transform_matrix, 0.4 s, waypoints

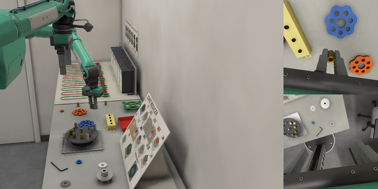R 410 -287 510, 0 0 -100, 0 -100 0, 110. L 442 307 89, 0 0 -100, -94 35 0, 15. Base. Camera 610 -1414 843, 6 93 -37, 100 -6 1
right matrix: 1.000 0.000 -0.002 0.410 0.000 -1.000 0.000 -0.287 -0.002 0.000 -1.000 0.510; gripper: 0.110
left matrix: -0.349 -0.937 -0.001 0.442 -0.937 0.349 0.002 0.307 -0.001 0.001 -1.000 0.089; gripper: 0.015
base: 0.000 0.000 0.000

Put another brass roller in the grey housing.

right matrix: 1.000 -0.001 -0.002 0.410 -0.001 -1.000 0.001 -0.288 -0.002 -0.001 -1.000 0.510
left matrix: -0.364 -0.932 -0.003 0.450 -0.932 0.364 0.002 0.160 -0.001 0.003 -1.000 0.115; gripper: 0.000
base: 0.000 0.000 0.001
